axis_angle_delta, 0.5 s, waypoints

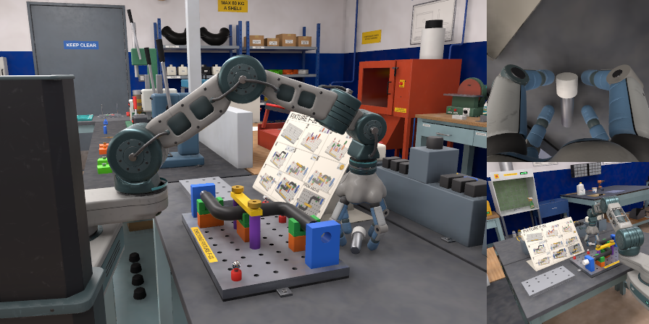R 98 -656 23, 7 -3 -100, -95 -30 -6, 67, tips 0 -41 157, 40 0 158, 0 46 157, -46 0 158. Base. Camera -760 -294 401, 97 -10 -22, -11 -99 -1

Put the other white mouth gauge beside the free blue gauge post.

position: 0.1 0.0 -0.1; rotation: 0.39 0.92 -0.01 4.9; gripper: 3.9; thumb: 0.0 0.8 0.0; index: -0.6 0.0 -0.1; middle: 0.0 -2.2 0.0; ring: 2.3 0.0 0.0
base: 0.0 0.0 0.0
